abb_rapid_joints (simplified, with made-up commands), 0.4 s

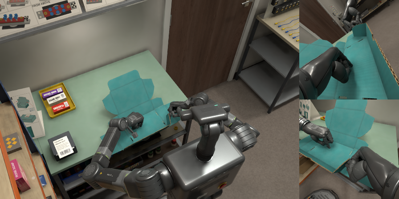R joints 17 38 -22 108 62 -62 26, 437 -144 911, -16 55 -82, 97 24 -3, 0, tips 21 44 80, 18 45 124, 6 44 74, -10 40 66, -22 39 59. L joints 48 32 -63 87 83 -42 -38, 487 24 874, 10 -25 -96, -32 91 -27, 0, tips 21 -44 80, 17 -48 124, 6 -43 74, -10 -40 66, -22 -39 60. Torso joints 358. Base. Camera -396 459 2360, 54 -30 -78, -47 -88 2
T_ROB_R: MoveAbsJ [17.5,38.1,-22.0,107.9,62.2,-62.2,26.0], v10, fine, tool0;
T_ROB_R: g_MoveTo 0.0;
T_ROB_R: Set_thumb [21.4,43.9,80.3];
T_ROB_R: Set_index [17.6,45.4,123.6];
T_ROB_R: Set_middle [6.4,44.0,74.1];
T_ROB_R: Set_ring [-10.1,40.3,66.3];
T_ROB_R: Set_little [-22.2,39.2,59.5];
T_ROB_L: MoveAbsJ [47.7,32.0,-63.1,86.6,83.4,-42.4,-37.5], v10, fine, tool0;
T_ROB_L: g_MoveTo 0.0;
T_ROB_L: Set_thumb [21.0,-43.9,80.3];
T_ROB_L: Set_index [17.2,-47.8,124.4];
T_ROB_L: Set_middle [6.3,-43.1,74.2];
T_ROB_L: Set_ring [-10.0,-39.8,65.8];
T_ROB_L: Set_little [-22.0,-38.5,59.8];
Set_torso [358.5];
Set_base [0.0,0.0,0.0];

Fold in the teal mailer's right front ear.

T_ROB_R: MoveAbsJ [23.9,30.4,-30.8,107.8,52.8,-72.4,38.6], v200, fine, tool0;
T_ROB_R: Set_thumb [21.4,44.3,80.3];
T_ROB_R: Set_index [16.9,48.7,124.2];
T_ROB_R: Set_middle [6.3,43.5,74.8];
T_ROB_R: Set_ring [-9.8,40.2,66.8];
T_ROB_R: Set_little [-22.3,39.2,59.5];
T_ROB_L: MoveAbsJ [47.1,31.8,-63.9,85.8,82.8,-42.7,-37.8], v30, fine, tool0;
T_ROB_L: Set_thumb [21.7,-43.8,80.0];
T_ROB_L: Set_index [17.2,-45.9,123.4];
T_ROB_L: Set_middle [6.1,-42.9,74.8];
T_ROB_L: Set_ring [-10.0,-39.8,65.7];
T_ROB_L: Set_little [-22.0,-38.6,59.7];
Set_base [0.0,0.1,0.0];
